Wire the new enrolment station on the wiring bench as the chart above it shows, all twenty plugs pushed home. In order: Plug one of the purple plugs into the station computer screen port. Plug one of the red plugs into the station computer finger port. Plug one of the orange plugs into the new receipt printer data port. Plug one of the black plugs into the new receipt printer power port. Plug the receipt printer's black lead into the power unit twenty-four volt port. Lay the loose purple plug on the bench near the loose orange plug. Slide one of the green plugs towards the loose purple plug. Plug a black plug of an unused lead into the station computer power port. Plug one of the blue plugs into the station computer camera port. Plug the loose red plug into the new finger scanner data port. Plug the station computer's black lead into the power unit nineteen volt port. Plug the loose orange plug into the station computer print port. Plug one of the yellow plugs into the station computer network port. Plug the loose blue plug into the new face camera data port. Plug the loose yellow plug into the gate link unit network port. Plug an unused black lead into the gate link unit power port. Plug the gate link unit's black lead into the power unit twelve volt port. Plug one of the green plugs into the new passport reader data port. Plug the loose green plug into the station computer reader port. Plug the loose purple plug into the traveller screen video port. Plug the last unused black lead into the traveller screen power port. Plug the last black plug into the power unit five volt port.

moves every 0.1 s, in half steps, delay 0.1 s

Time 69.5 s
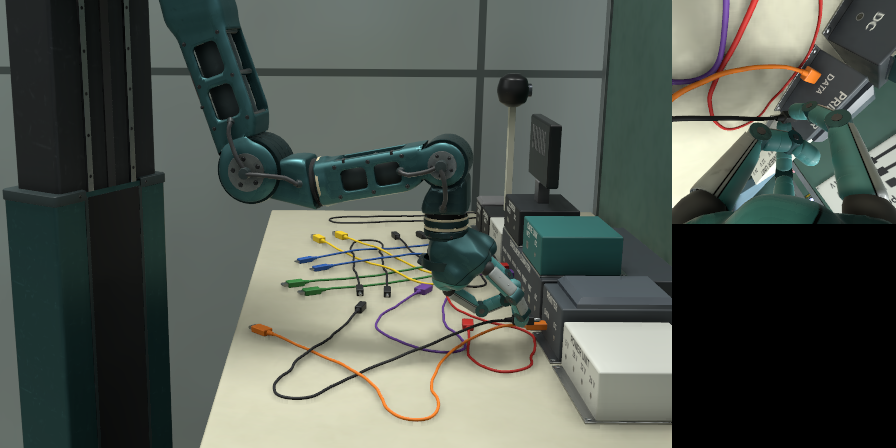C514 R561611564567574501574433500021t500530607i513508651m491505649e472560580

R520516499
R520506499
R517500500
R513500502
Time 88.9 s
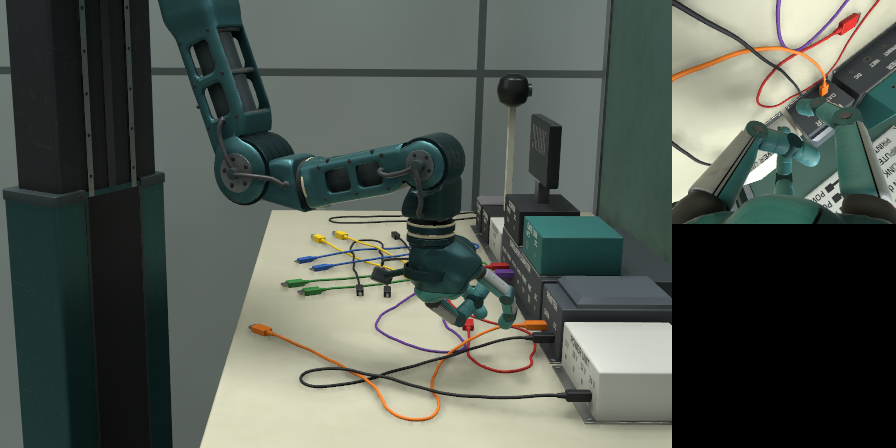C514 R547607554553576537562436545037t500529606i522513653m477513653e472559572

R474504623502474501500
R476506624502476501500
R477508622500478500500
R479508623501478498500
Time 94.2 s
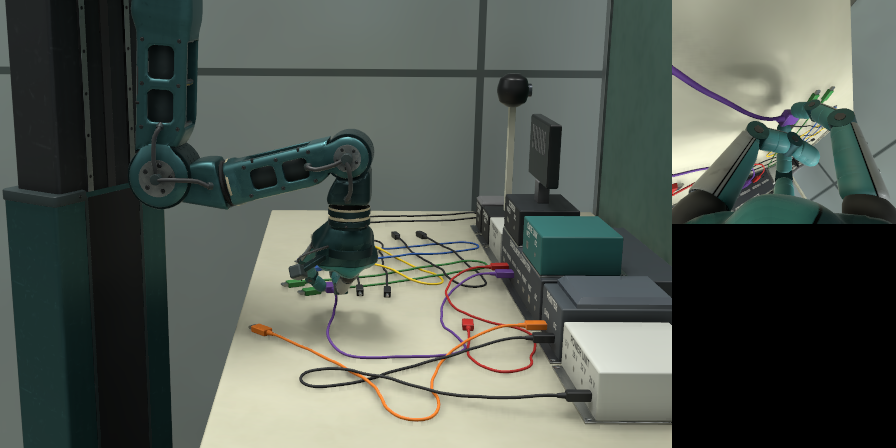C514 R497612603482577562478436573027t500529606i516509651m484509651e438564588

R473502479500470500500
R481502485500480500500
R488500492500488500500
hold
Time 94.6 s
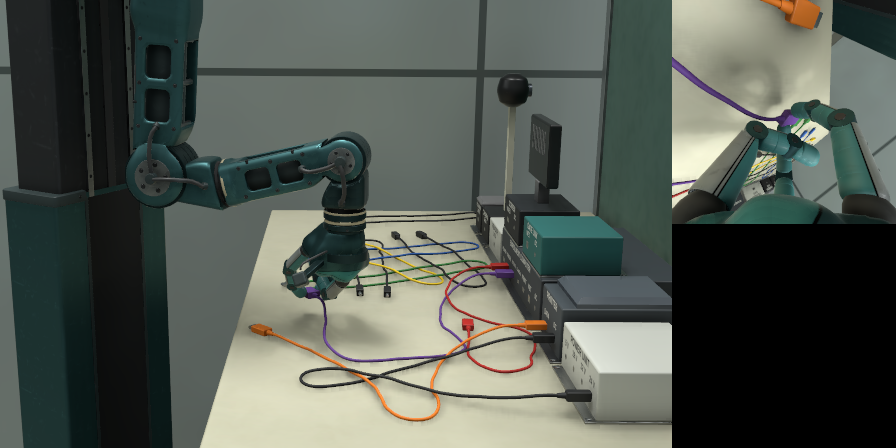C514 R491612598469576556463435567027t500529606i516509651m484509651e437564588

R500500500
hold
R502502501
R500512500
R500522500
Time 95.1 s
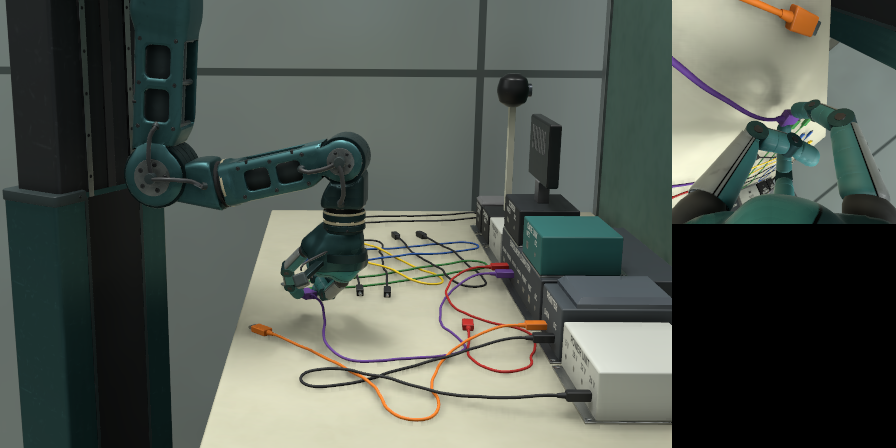C514 R490612597467576556461436566027t500529606i516509651m484509651e437564588

R500532500
R500534500
R500530500
R500522500
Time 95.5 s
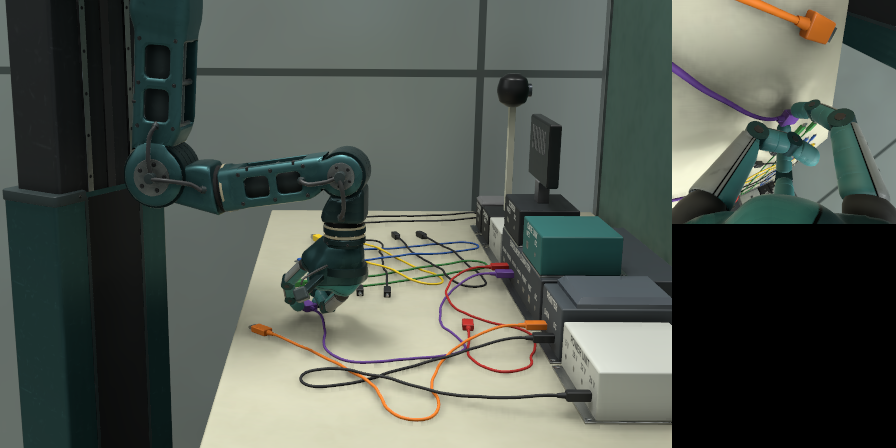C514 R490618598467576556461435566027t500529606i516509651m484509651e437564589

hold
hold
hold
hold
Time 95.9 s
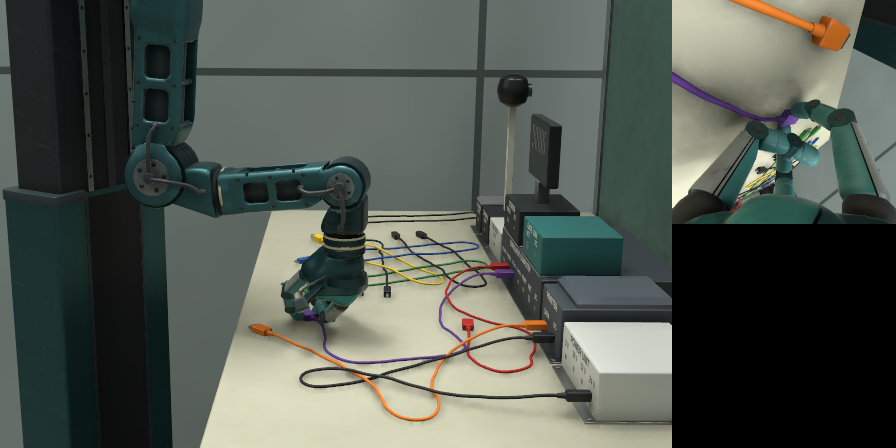C514 R490621598467576556461435566027t500529606i516509651m484509651e437564589

Ri508504499m492504499
Ri507504498m493504498
Ri507504498m493504498
Ri507504500m493504500
Ri502501502m498501502
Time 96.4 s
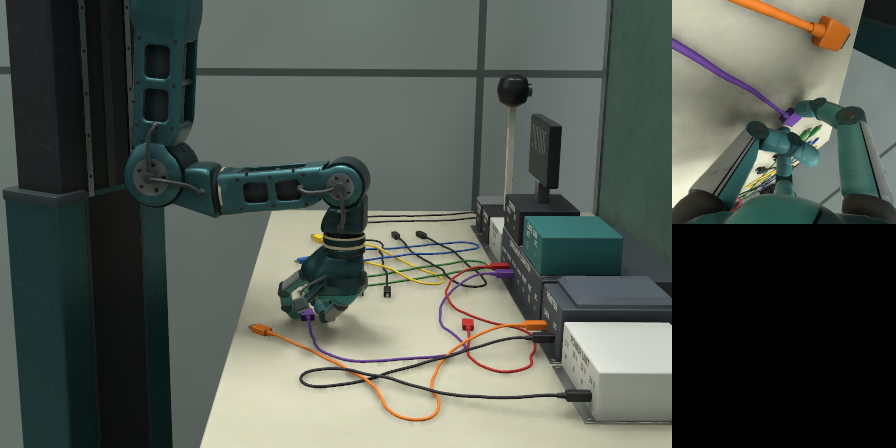C514 R490621598467576556461436566036t500529606i522513649m479512649e437564589

Ri499500503m500500503
Rm502499503
hold
hold
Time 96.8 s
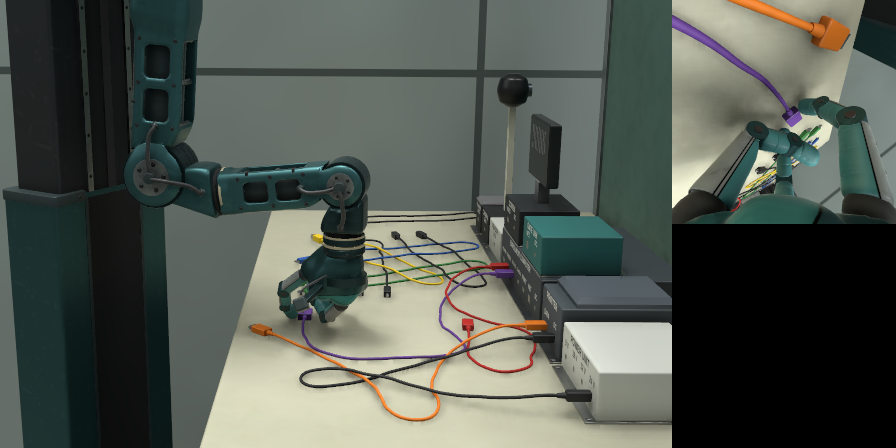C514 R490621598467576556461436566039t500529606i524514652m476514652e437564589

hold
hold
R502482501
R507462505500504500500
R524450514500522500500
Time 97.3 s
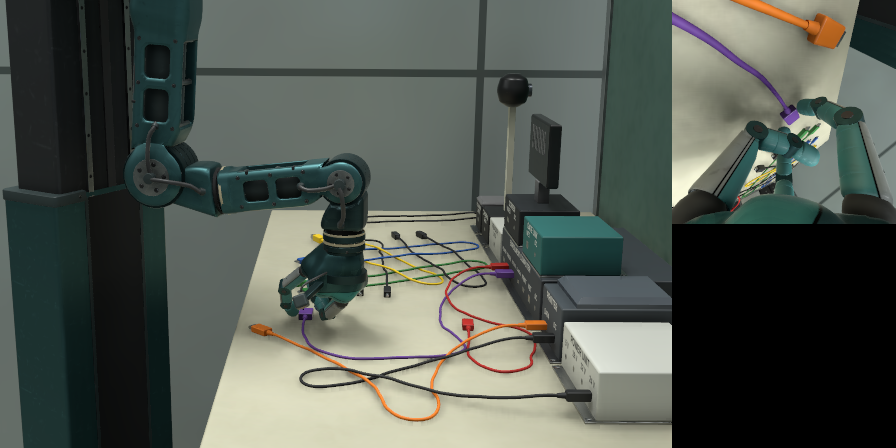C514 R490618598468576556461436566038t500529606i523513652m477513652e437564589

R539448524500542500500
R541454535500556500500
R534462542500562500500
R518476544502564501500
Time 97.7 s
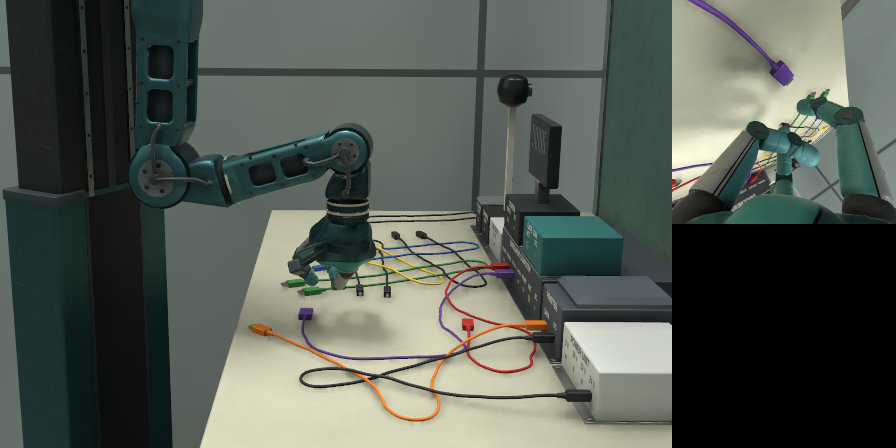C514 R498609603486577562483436575038t500529606i523513652m477513652e438564588

R507484543502562501500
R499490540502558501500
R496494538501554498500
R494496537501552498500
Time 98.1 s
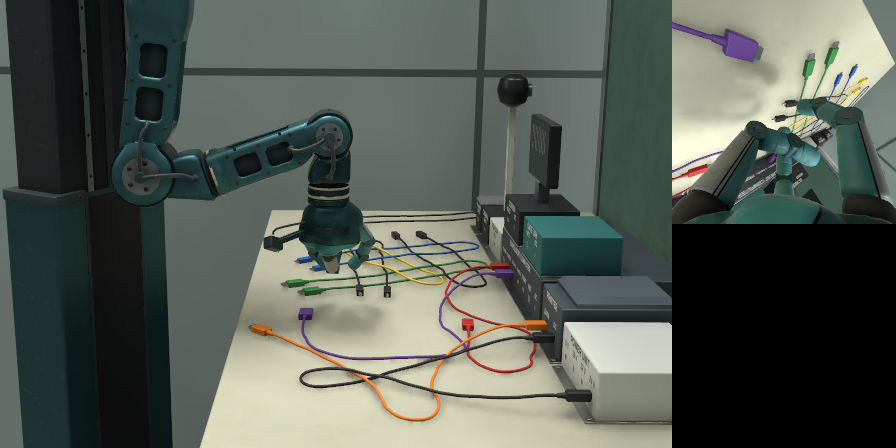C514 R500605612513577563516436575038t500529606i523513652m477513652e432563586

R491498538502550501500
R491500535502546501500
R487502533501542498500
R484504530501540498500
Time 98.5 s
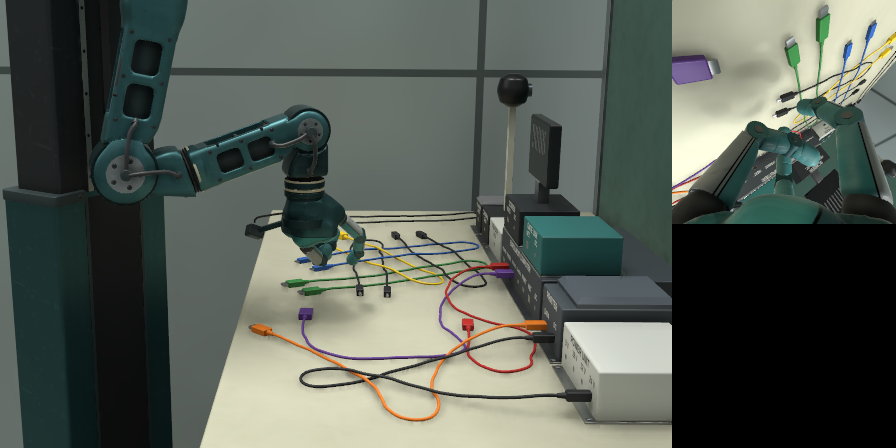C514 R498605619533577555540436566038t500529606i523513652m477513652e425562581

R480508530502540501500
R477512530502538501500
R474514528502534501500
R471516524502530501500
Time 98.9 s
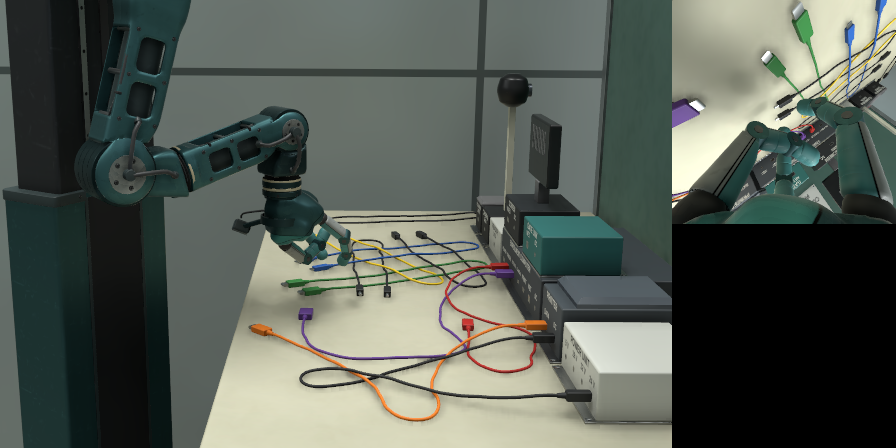C514 R494607625547577544556436553038t500529606i523513652m477513652e424560572

R471518521500528500500
R473518518500522500500
R475514515502518501500
R482510509502514501500
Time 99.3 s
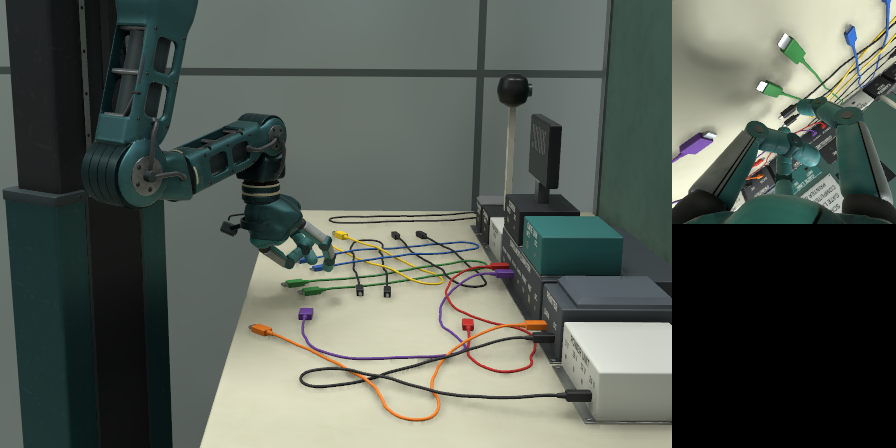C514 R489610629554577535564436542038t500529606i523513652m477513652e429560565

R486508507500510500500
R492506504
hold
R500500500
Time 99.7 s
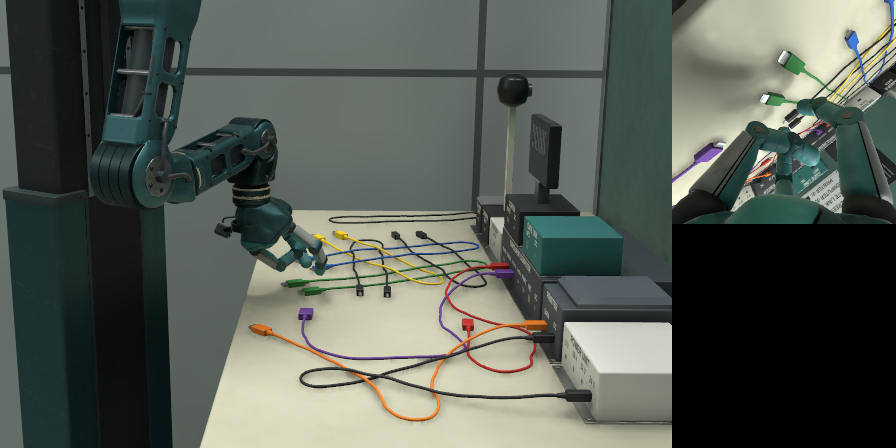C514 R487612630556577531567436538038t500529606i523513652m477513652e432560563

hold
R500502500
R502512501502504501500
R501524503500510500500
R501532503500510500500
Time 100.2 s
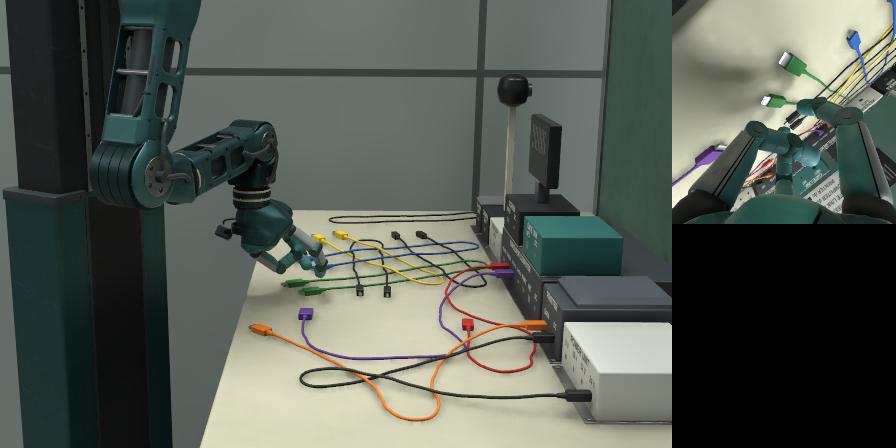C514 R487614630556577531568436536038t500529606i523513652m477513652e432560563

R501534503500508500500
R502528501
R500520500
hold
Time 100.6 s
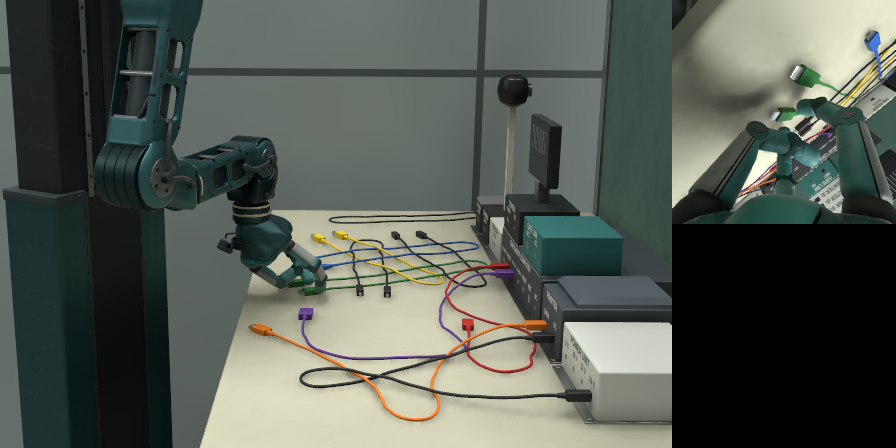C514 R487620631558577528569436533038t500529606i523513652m477513652e433560563

hold
R500500500
hold
Ri492495501m509495500
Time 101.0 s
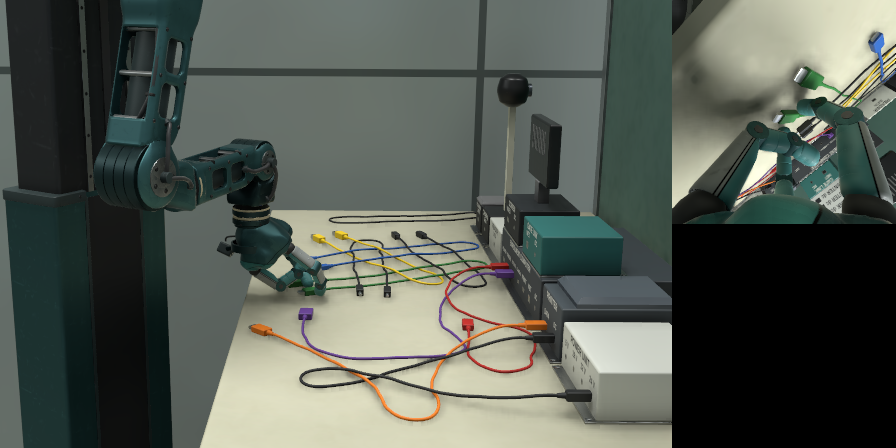C514 R487621631558577528569436533038t500529606i523513652m477513652e433560563

Ri487492496m514492495
Ri485492493m515491493
Ri485491491m515491491
Ri485491491m515491491
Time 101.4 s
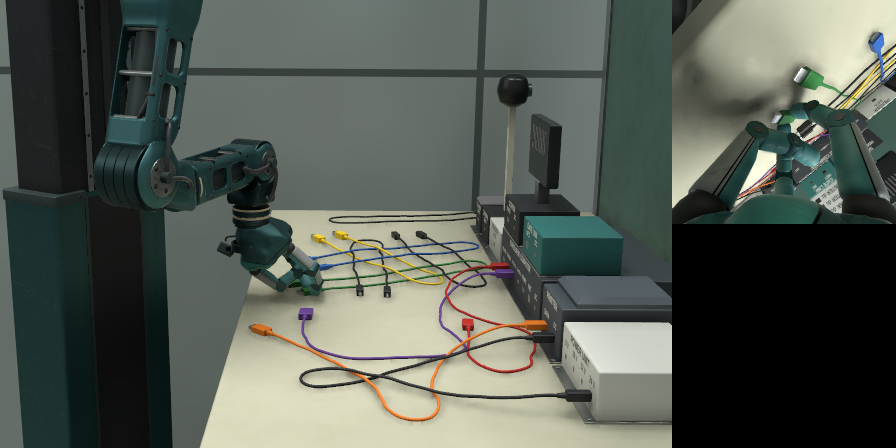C514 R487621631558577528569436533025t500529606i515509650m486508650e433560563

Ri485491491
Rm515492491
hold
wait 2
R488492489500494500500
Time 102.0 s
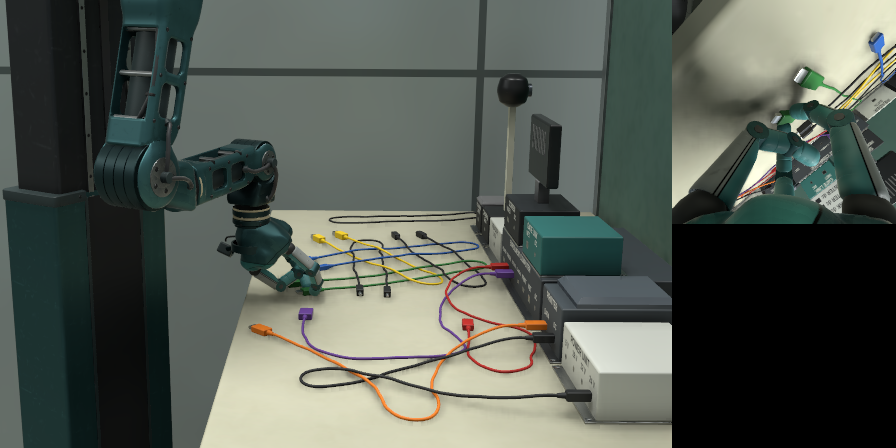C514 R487621631558577528569436533024t500529606i514508650m486508650e433560563

R476484479500486500500
R460486466500480500500
R452492457500474500500
R448498452500472500500
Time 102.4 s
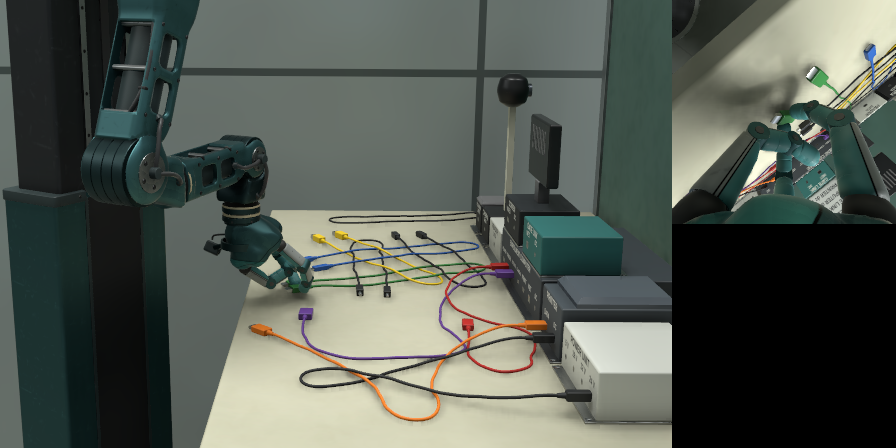C514 R481618626555577533565436540024t500529606i514508650m487508650e431558558

R449500453500472500500
R453502456500472500500
R458506459500474500500
R467510470500482500500
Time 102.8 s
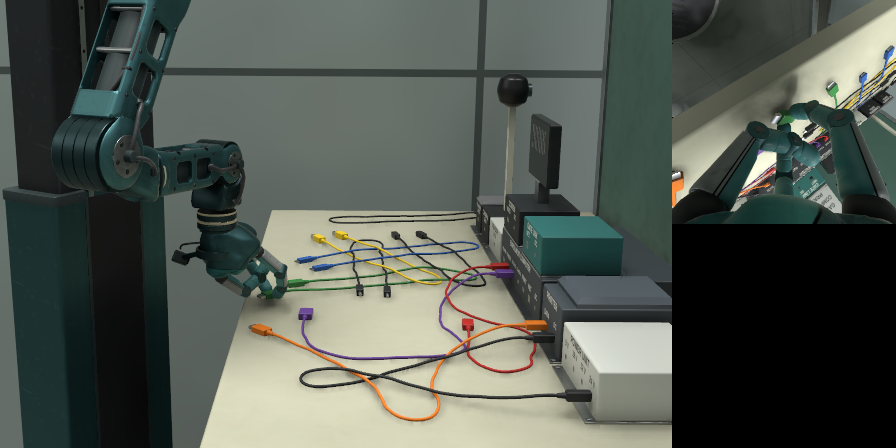C514 R471618617547577544556436553024t500529606i514508650m487508650e426550545

R477514480500488500500
R490510490
R496506495
hold
